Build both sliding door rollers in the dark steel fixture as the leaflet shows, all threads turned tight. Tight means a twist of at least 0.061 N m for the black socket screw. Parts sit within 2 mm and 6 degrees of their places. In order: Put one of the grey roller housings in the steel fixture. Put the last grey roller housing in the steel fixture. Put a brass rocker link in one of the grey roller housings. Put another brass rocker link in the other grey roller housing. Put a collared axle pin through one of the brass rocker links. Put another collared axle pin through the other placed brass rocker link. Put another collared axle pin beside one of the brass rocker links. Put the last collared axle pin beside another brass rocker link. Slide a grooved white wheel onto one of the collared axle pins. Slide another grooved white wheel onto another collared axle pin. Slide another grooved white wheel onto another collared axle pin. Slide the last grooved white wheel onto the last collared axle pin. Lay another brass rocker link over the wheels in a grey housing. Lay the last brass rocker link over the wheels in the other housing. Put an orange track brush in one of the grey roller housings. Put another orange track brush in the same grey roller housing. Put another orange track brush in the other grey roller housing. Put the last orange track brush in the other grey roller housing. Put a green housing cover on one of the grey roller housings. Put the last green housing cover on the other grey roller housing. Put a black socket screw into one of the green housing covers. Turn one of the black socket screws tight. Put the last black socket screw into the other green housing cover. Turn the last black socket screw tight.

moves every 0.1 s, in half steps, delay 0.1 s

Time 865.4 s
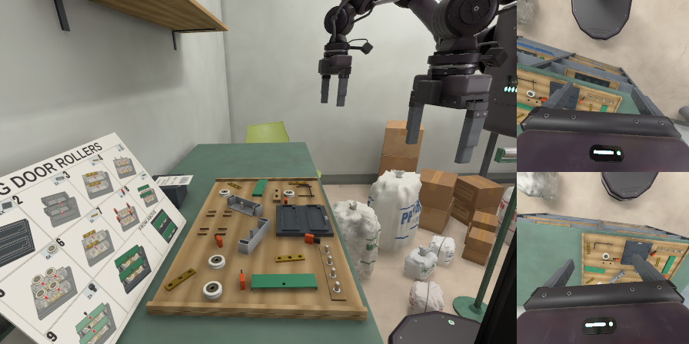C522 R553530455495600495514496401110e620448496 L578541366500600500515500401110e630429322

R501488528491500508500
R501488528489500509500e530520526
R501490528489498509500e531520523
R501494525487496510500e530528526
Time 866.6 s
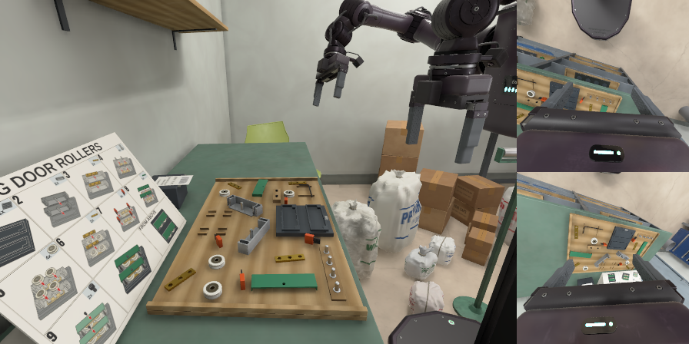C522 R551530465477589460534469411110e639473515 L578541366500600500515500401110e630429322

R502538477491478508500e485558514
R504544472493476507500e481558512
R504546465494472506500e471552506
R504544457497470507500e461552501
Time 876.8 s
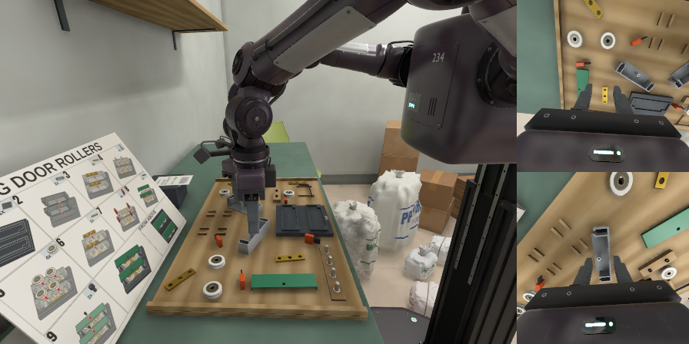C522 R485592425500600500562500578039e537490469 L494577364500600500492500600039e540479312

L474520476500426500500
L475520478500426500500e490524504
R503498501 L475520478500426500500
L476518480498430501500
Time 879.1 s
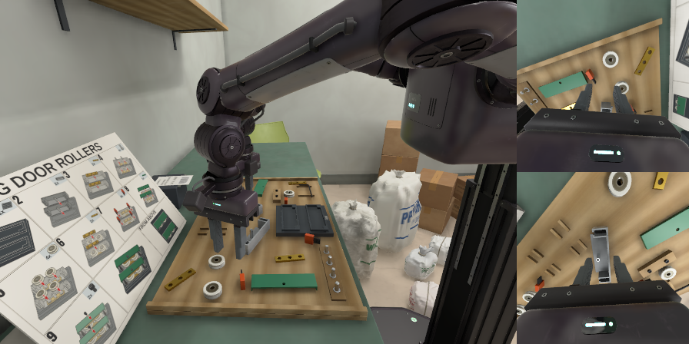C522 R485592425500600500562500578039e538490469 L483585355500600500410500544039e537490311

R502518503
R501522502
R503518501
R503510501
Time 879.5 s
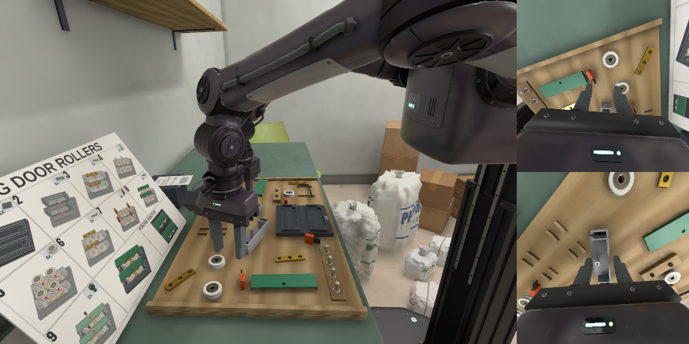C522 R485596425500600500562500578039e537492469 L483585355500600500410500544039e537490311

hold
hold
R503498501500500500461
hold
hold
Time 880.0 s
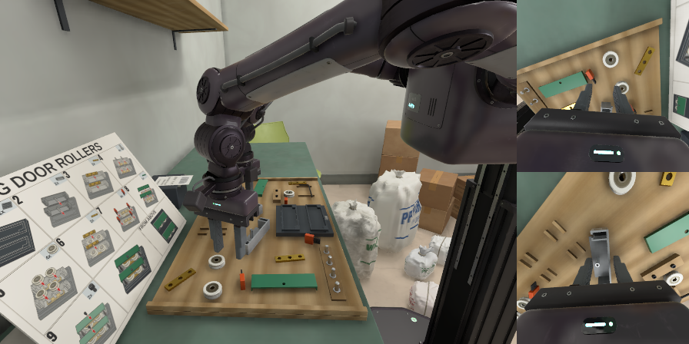C522 R485597425500600500562500578039e537493469 L483585355500600500410500544039e537490311

R504500502
hold
hold
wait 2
R503480501
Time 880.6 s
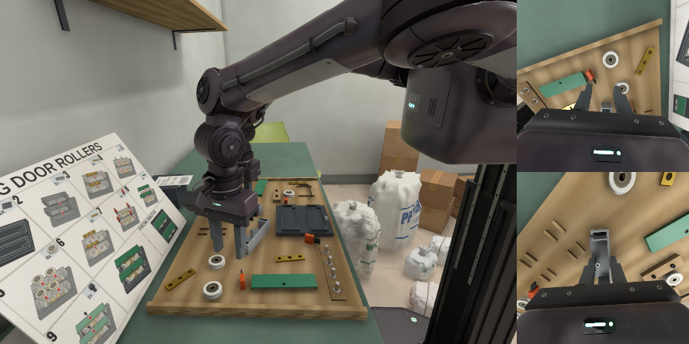C522 R485597425500600500562500578026e537493469 L483585355500600500410500544039e537490311

R503458501500498500500
R510438496500486500500
R519430493500470500500
R527452486500450500500
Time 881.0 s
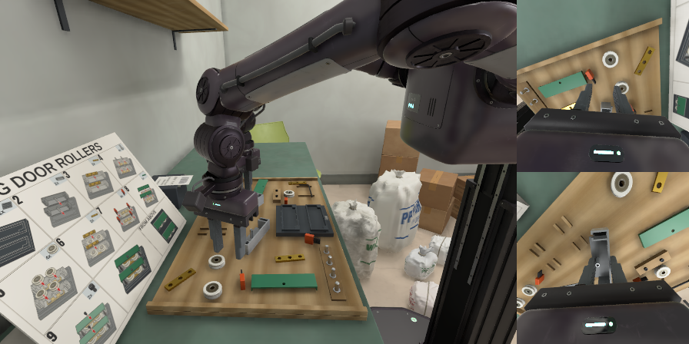C522 R486587425500600500556500583026e538488470 L483585355500600500410500544039e537490311

R536484478499434498500e508468486
R537500477499428498500e507474484
R537500477500426500500
R538498478498428501500
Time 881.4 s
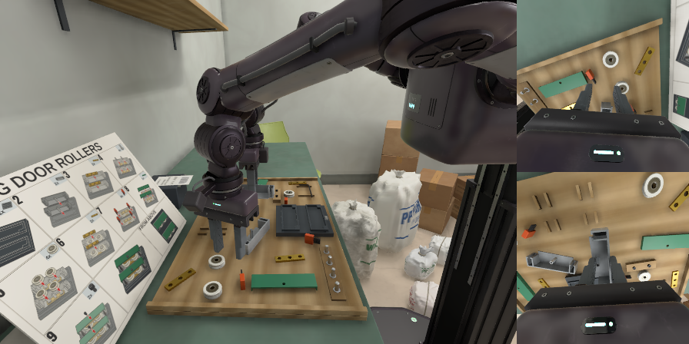C522 R493583420500600500508500600026e541480469 L483585355500600500410500544039e537490311

R538498478498428501500
R537498480500428500500
R538498478500428500500e500494488
R537498477500428500500e499496491
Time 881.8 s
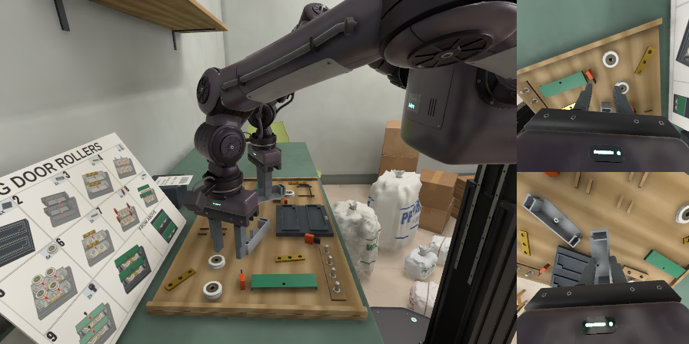C522 R501583415500600500453500588026e542475467 L483585355500600500410500544039e537490311

R538500478499428498500
R537498480499428498500
R537498480500428500500
R537498480500430500500
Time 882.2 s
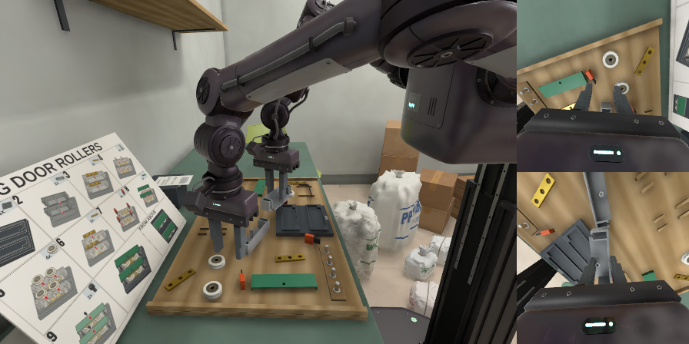C522 R509583410500600500413500550026e543472464 L483585355500600500410500544039e537490311

R534500479498436501500
R525512487498454501500
R515522493500474500500
R508524497500486500500
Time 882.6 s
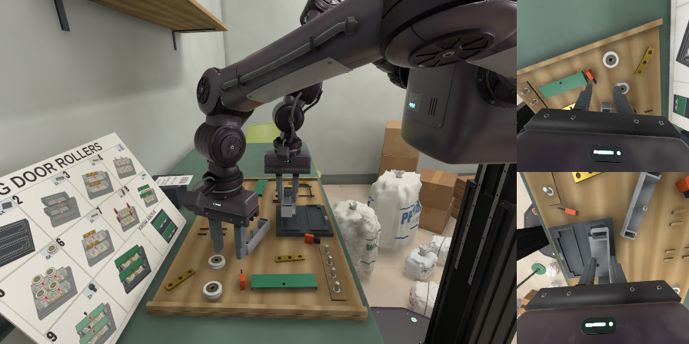C522 R515585406500600500400500510026e544469460 L483585355500600500410500544039e537490311

R504522500
R504514502
hold
R503498501
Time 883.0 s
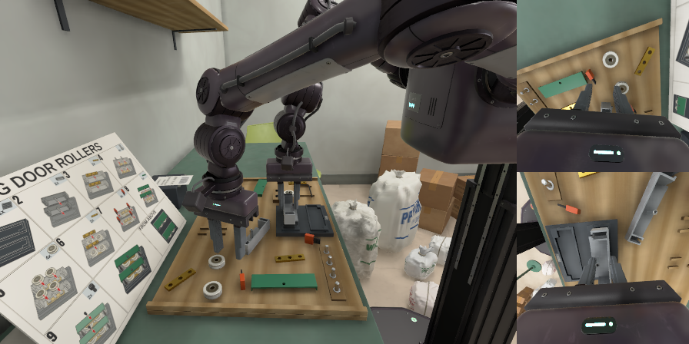C522 R516589405500600500400500506026e543471458 L483585355500600500410500544039e537490311

R503498501
hold
hold
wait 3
R501506502
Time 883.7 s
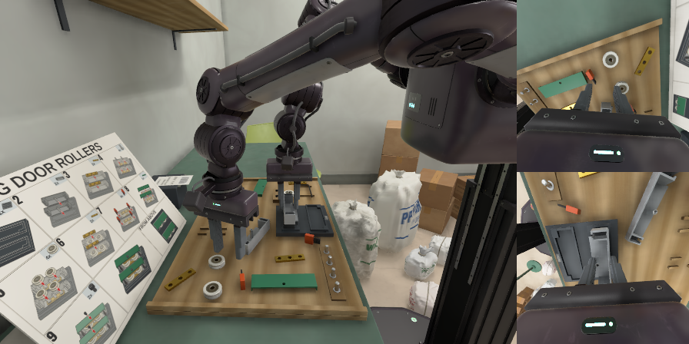C522 R516589405500600500400500506026e543471458 L483585355500600500410500544039e537490311

R499514503
R499514503e489524502
R501510502e490524506
R502508503
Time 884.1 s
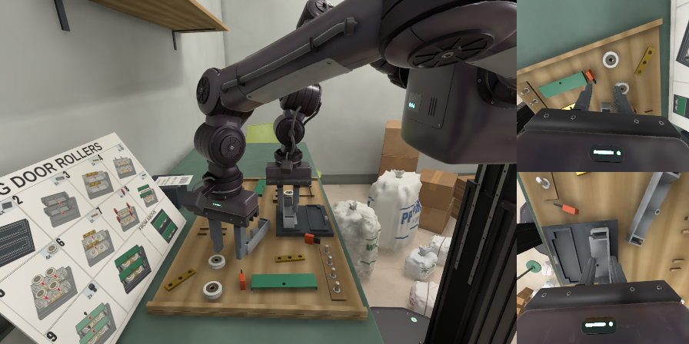C522 R515592405500600500400500506026e542474459 L483585355500600500410500544039e537490311

R503506501
R503504501
hold
hold
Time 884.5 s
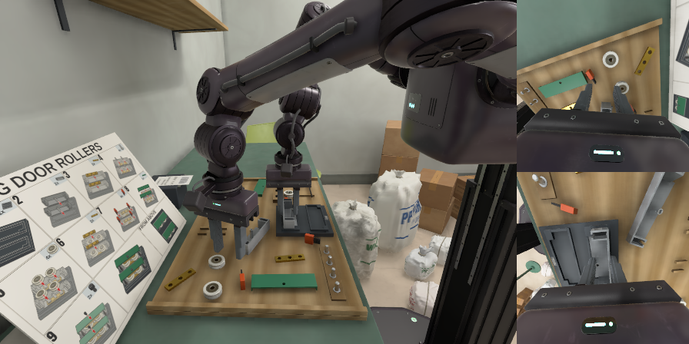C522 R516593405500600500400500506026e541476459 L483585355500600500410500544039e537490311

R501498502500500500510
R501498502500500500508
hold
hold
hold
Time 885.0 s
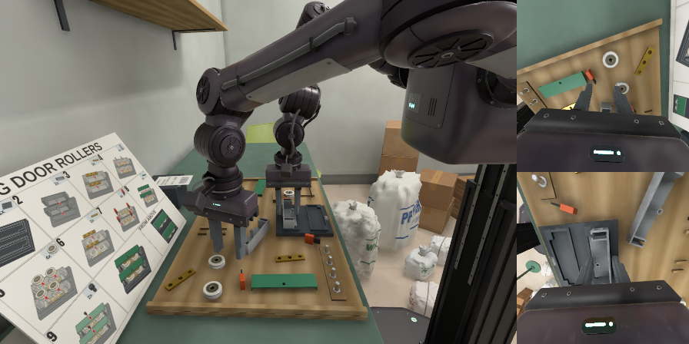C522 R515593405500600500400500506034e541476459 L483585355500600500410500544039e537490311

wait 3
R504482502
R500464504500504500500
R489460521500520500500
R478468540500540500490
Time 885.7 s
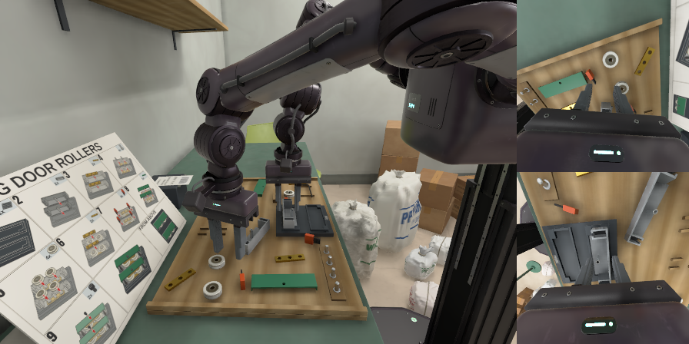C522 R515589406500600500400500507034e542473460 L483585355500600500410500544039e537490311

R468482555500558500500
R461494566500570500500
R458500569500574500500
R456498570500574500500e498538553 L505498504
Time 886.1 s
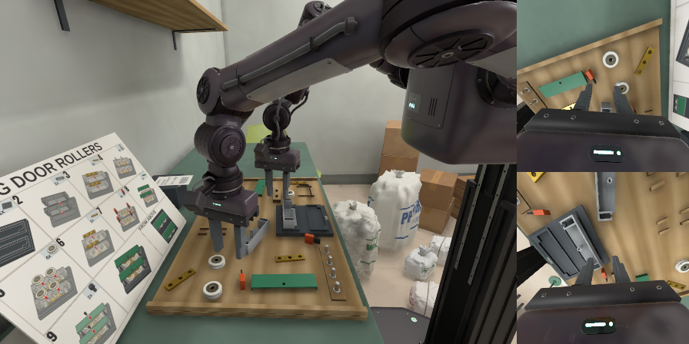C522 R508585417500600500412500547034e543474470 L483585355500600500410500544039e537490311

R459498570500574500500 L510498520
R459500570500574500500 L517496543
R458500569501574502500 L527498570
R458500569501574502500 L537498590e479498553
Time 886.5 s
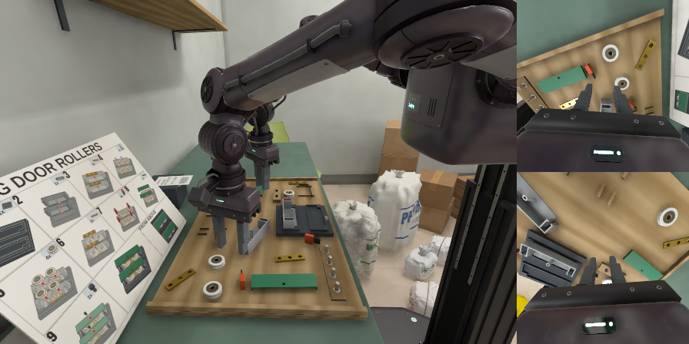C522 R498585432500600500452501588024e544481481 L484585360500600501410500544039e536490313

R458498569500574500500 L540498598
R459498570500574500500 L537500594
R458498569500574500500 L529510569
R458498566500574500500 L518520541
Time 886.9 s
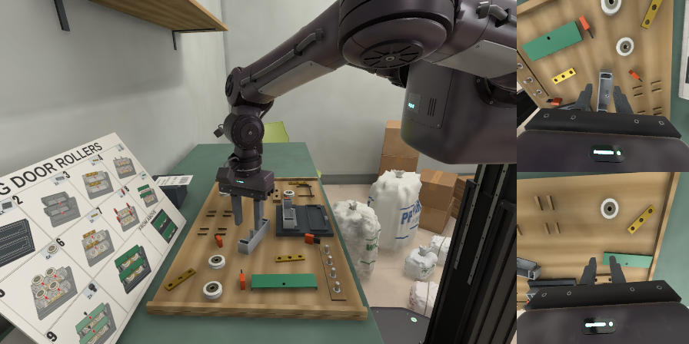C522 R488585448500600500509500600024e545485487 L492585381500600500410500544039e532490323

R459498563503574501500 L507526519500500500500
R460498560503570501500 L504528507
R468498548500554500500 L503516501
R481498533500538500500
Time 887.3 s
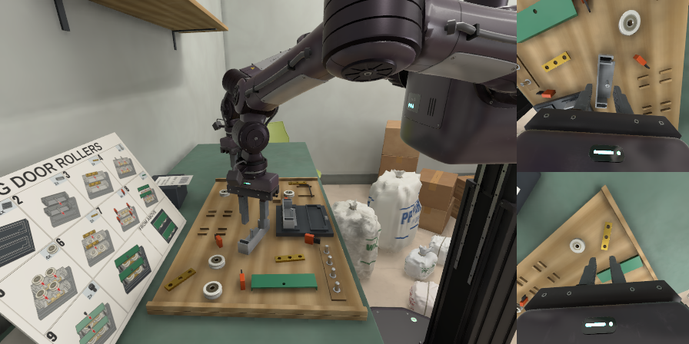C522 R478585462500600500561500579024e544491489 L494591387500600500410500544039e530494328

R493498516501518502500 L503498498
R500498504501504502500
hold
R503498498
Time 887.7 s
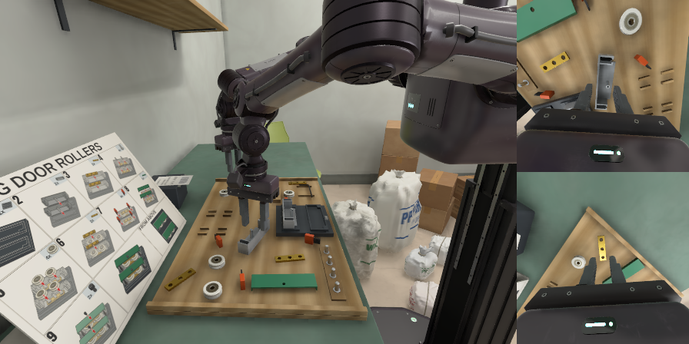C522 R475585467500600500574500567024e543493489 L494591387500600500410500544039e530494328

hold
hold
R502498496 L503500498
L502500496
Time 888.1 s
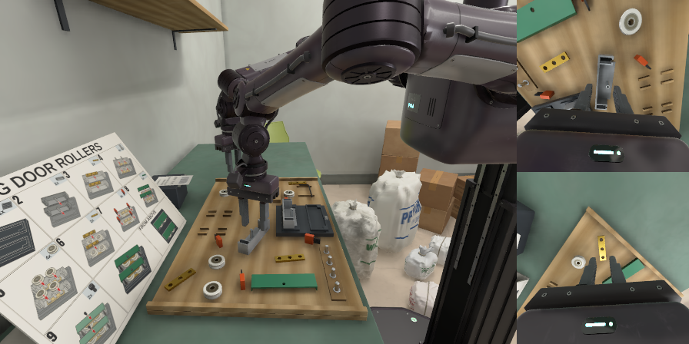C522 R475585467500600500574500567024e543492489 L494591387500600500410500544039e530494328

hold
R503498498
hold
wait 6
L502508499
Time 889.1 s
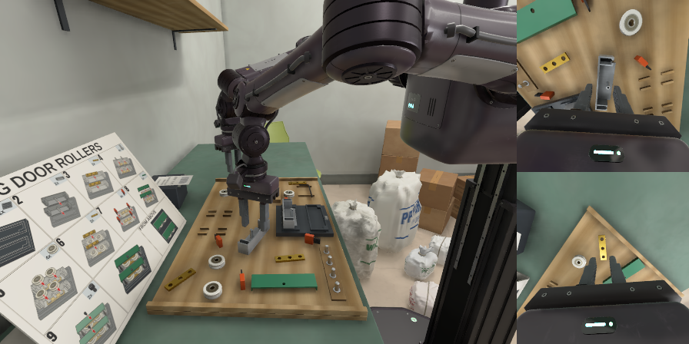C522 R475585467500600500574500567024e543492488 L494592387500600500410500544039e530494328

L502518499
L502522499
L502520499
L504512500
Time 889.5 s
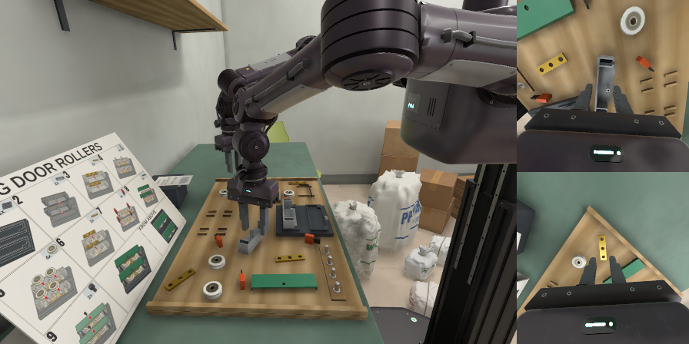C522 R475585467500600500574500567024e543492488 L494595387500600500410500544039e530496329

hold
hold
L502498499500500500461
hold
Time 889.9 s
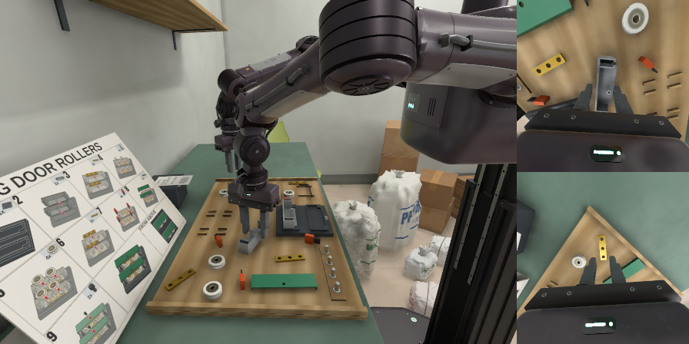C522 R475585467500600500574500567024e543492488 L494597387500600500410500544039e530497329

hold
hold
hold
hold
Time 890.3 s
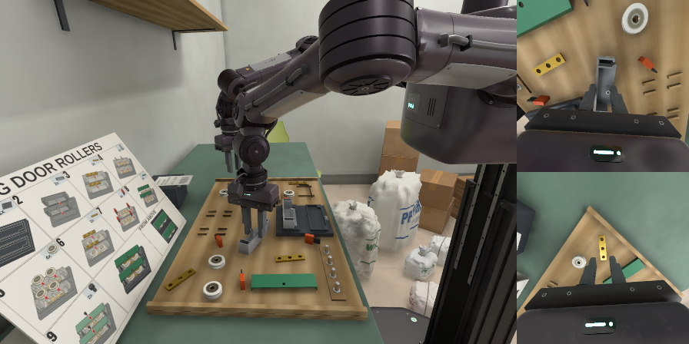C522 R475585467500600500574500567024e543492488 L494597387500600500410500544026e530497329

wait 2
L502480499
L503458498500502500500
L510438501500514500500e506462499
L518430506500530500500e509454499
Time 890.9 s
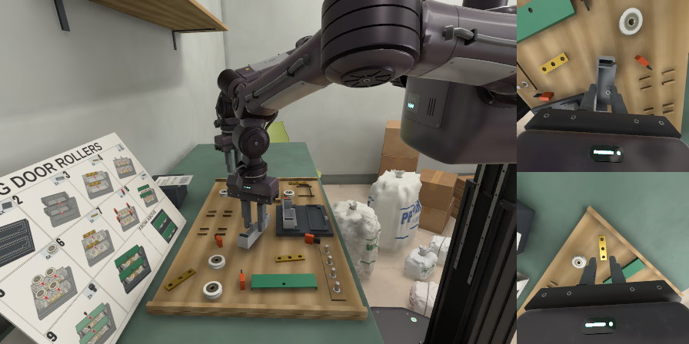C522 R475585467500600500574500567024e543492488 L494591387500600500411500546026e530495328

L528452511500550500500e508462502
L535484514500566500500
L537498515500572500500
L537500515500572500500
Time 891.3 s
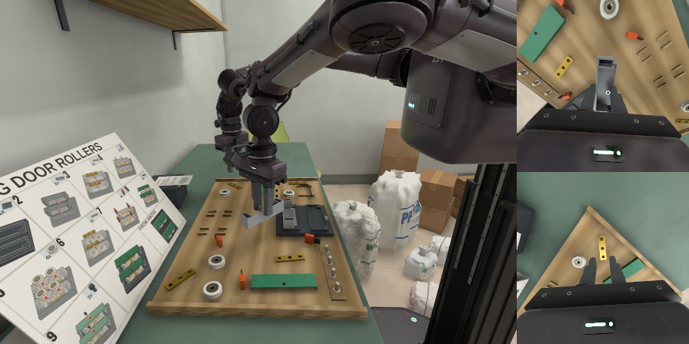C522 R475585467500600500574500567024e543492488 L500583390500600500438500579026e532486328

L537498515500572500500
L540498515500572500500
L540498515500572500500e503482517
Re494498487 L537500515499572498500e503480520
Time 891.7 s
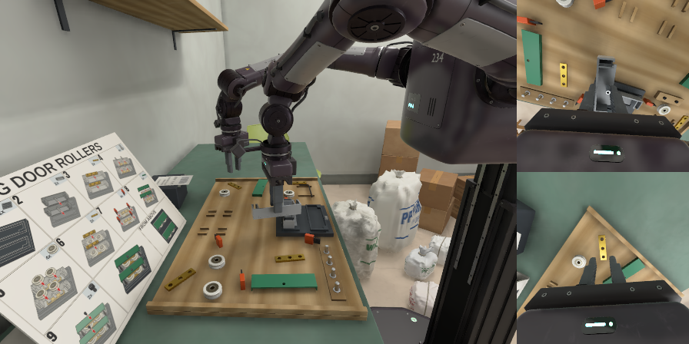C522 R475585467500600500574500567024e543492488 L508583393499600500490500599026e533483329

L537498515499572498500e503482517
L538498516502572499500e503484517
L539500513502572499500
L539498513500572500500
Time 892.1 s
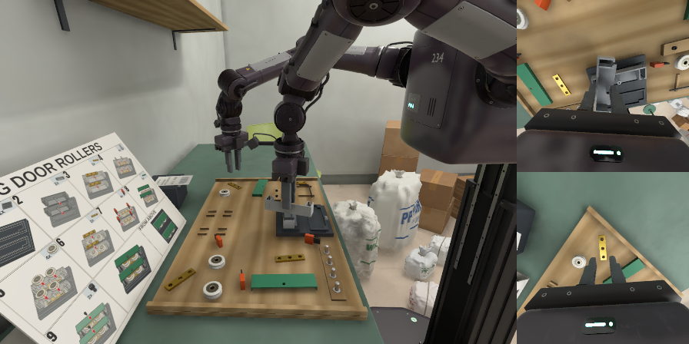C522 R475585467500600500574500567024e543492488 L516583397500600500545500589026e534478333

L537498515500572500500
L537498515500572500500
L538500516502574499500
L537498515502572499500e508480524
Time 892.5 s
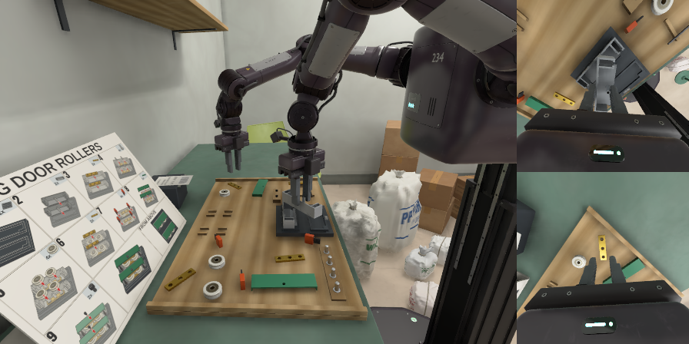C522 R475585467500600500574500567024e543492488 L525583401500600500586500551026e535475337

L536498513500568500500
L533502512501562502500
L524512509500546500500
L515520505500528500500
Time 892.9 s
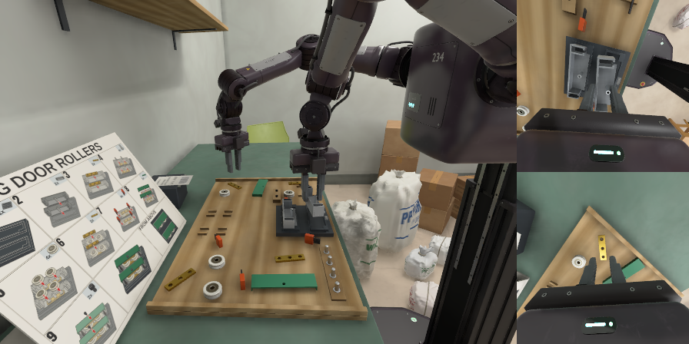C522 R475585467500600500574500567024e543492488 L532583404500600500600500504026e537471342

L507524500500514500500
L503524498
L503514498
hold
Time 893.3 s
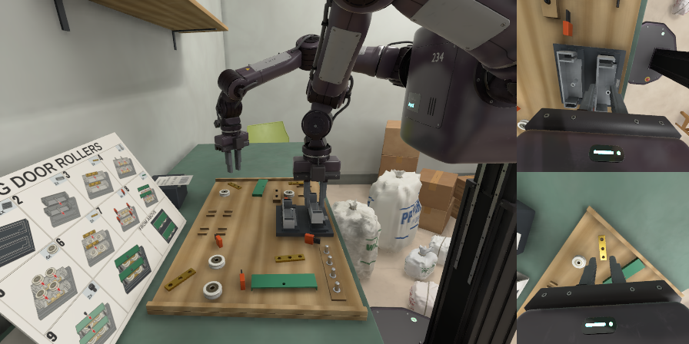C522 R475585467500600500574500567024e543492488 L533589404500600500600500494026e535473345

hold
hold
hold
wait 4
L503508498
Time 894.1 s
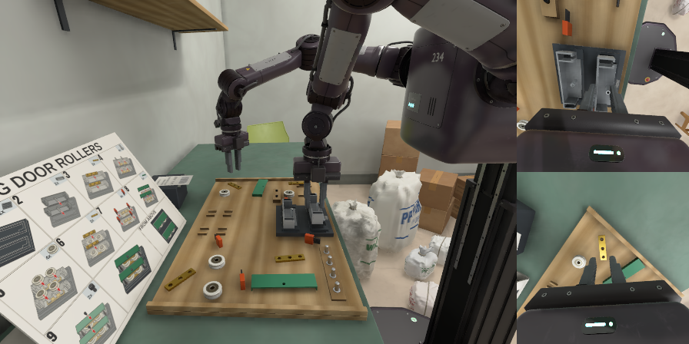C522 R475585467500600500574500567024e543492488 L533589404500600500600500494026e535473345

L504516495
L504516495
L502512496
L502510499
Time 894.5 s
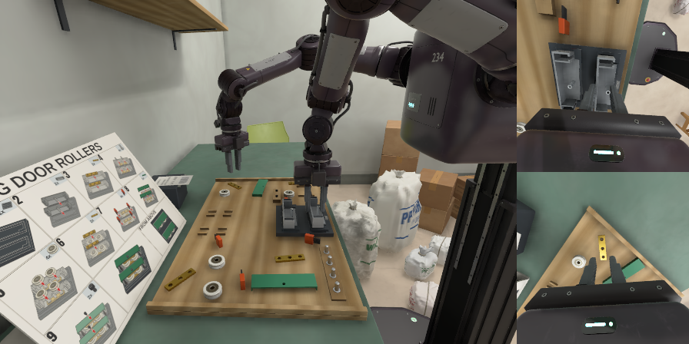C522 R475585467500600500574500567024e543492488 L533592404500600500600500494026e534475346

L502510496
L502508496
hold
hold
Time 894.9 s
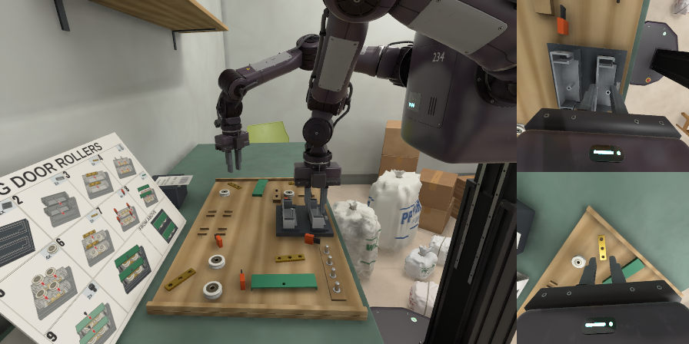C522 R475585467500600500574500567024e543492488 L533592404500600500600500494026e534476346

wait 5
L502502496
L502500499
L502498499
L503498501
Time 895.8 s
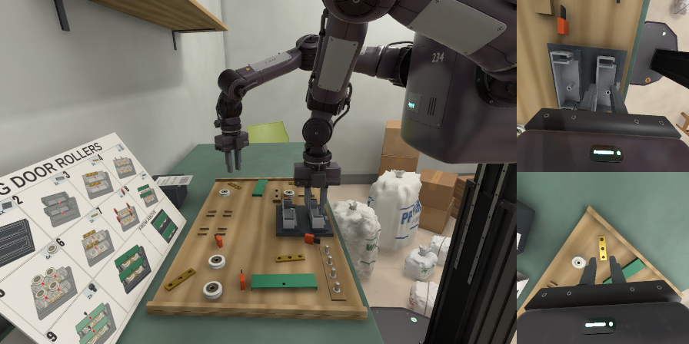C522 R475585467500600500574500567024e543492488 L533592404500600500600500494026e534476346

hold
L503498501
hold
hold
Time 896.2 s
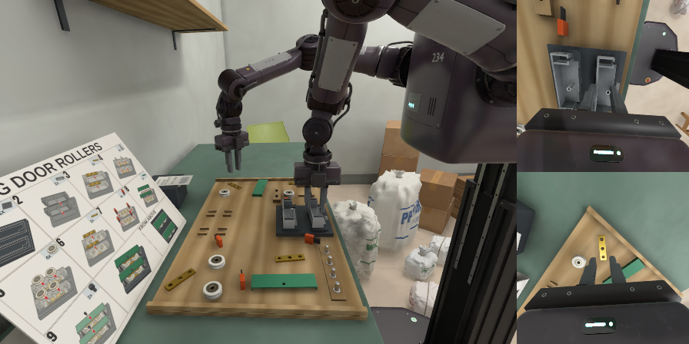C522 R475585467500600500574500567024e543492488 L533592405500600500600500494026e534476346

R503498498 L502500499503502501500
hold
hold
L502500499502500499500
hold
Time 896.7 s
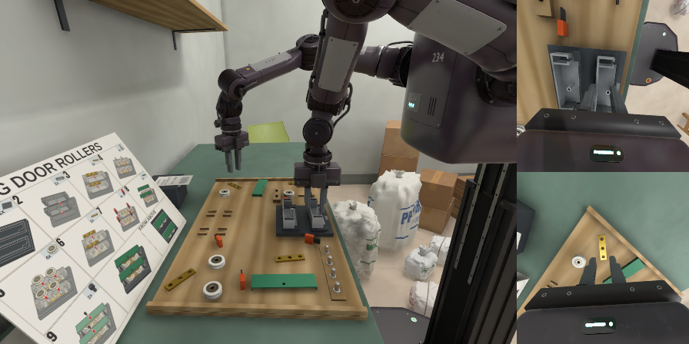C522 R475585467500600500574500567024e543491488 L533592405500600501600500494026e534476346

L502500499503500501500
hold
L502500499503500501500
hold
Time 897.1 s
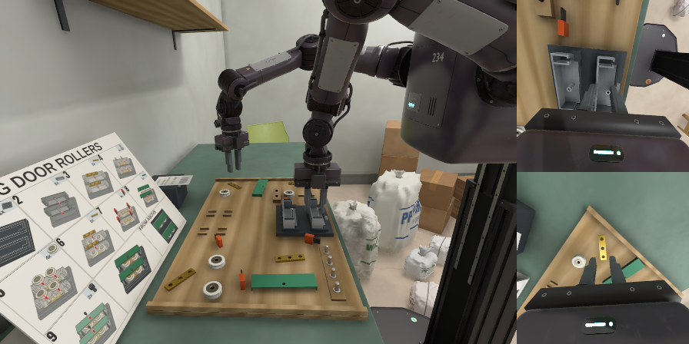C522 R475585467500600500574500567024e543491488 L533593405500600502600500494026e534476345

L502500499502500499500
hold
L503500498503500501500
hold
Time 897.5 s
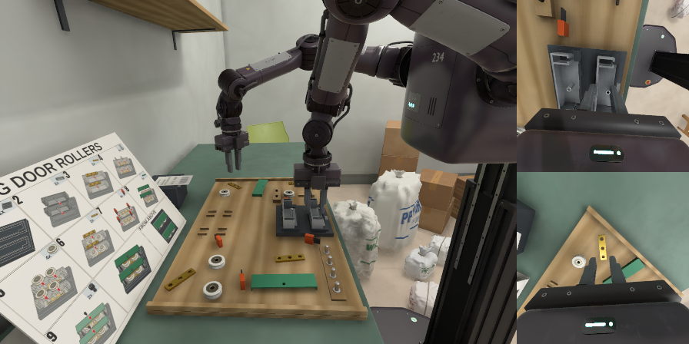C522 R475585467500600500574500567024e543492488 L533593405500600503600500494026e534476344

L502500499
L502500499502500499500
hold
L501500497
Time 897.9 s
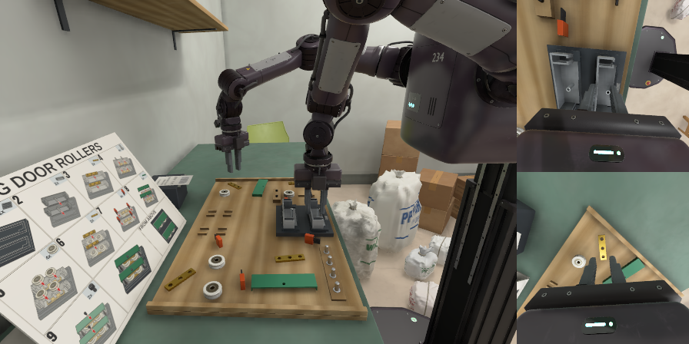C522 R475585467500600500574500567024e543492488 L533593405500600505600500494026e534476343

L501502497501500502500
hold
hold
L502502496500500500510
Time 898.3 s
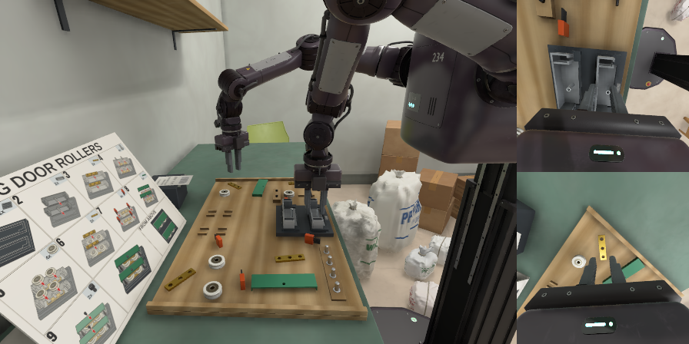C522 R475585467500600500574500567024e543492488 L533593405500600506600501494026e534477342

L502502496500500500508
hold
hold
hold
hold
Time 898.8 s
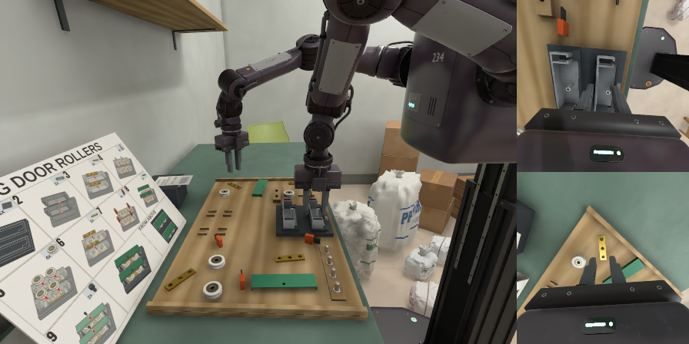C522 R475585467500600500574500567024e543492488 L533594404500600505600500494034e534477342

hold
hold
R500514500 L502480499
R497530502 L501464494500496500500
R499534503 L497462476500480500500
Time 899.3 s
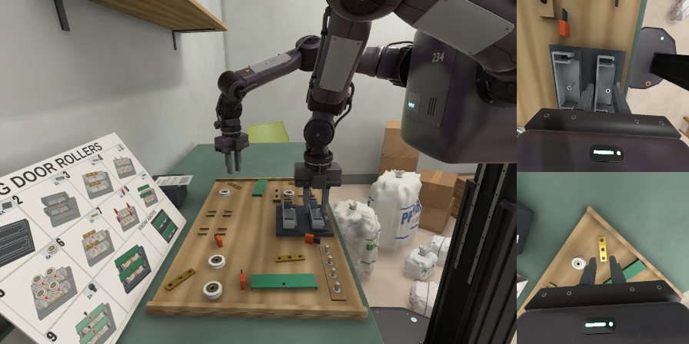C522 R474588467500600500574500567024e543492488 L533591404500600506600501494034e534476342

R501528502 L491466451499462498490e513482449
R502514499 L489478429499446498500e515490434
R502502496 L484492413498432501500e515502425
L484500409497426499500
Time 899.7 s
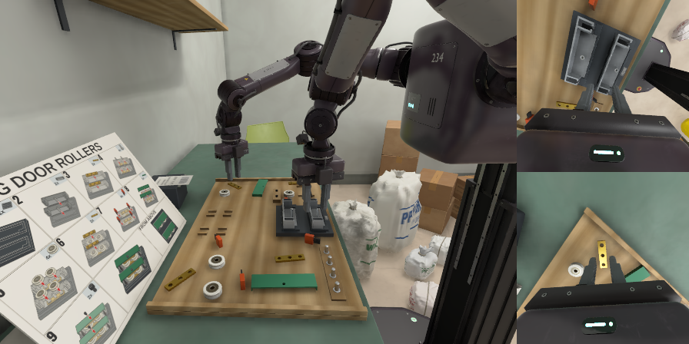C522 R474593468500600500574500567024e542496487 L531585392499600504596500527034e537472331

L484500409497426499500
L484500409497428499500
L484500409499428498500e529536414
L485500411499426498500e531556410
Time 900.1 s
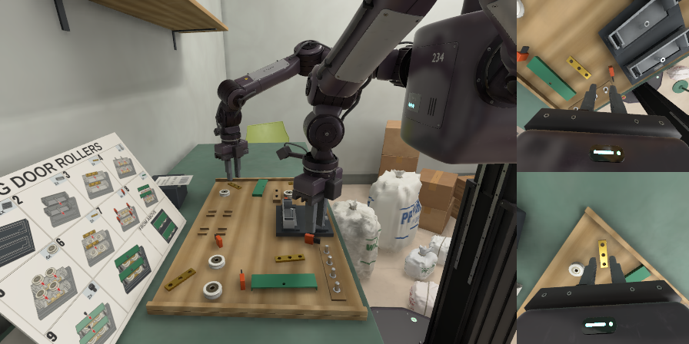C522 R474593467500600500574500567024e542496487 L527585372498600502566500575024e542474312

L485500408498426497500e538548420
L484498409498428497500
L486498417499432498500
L490498435497446499500
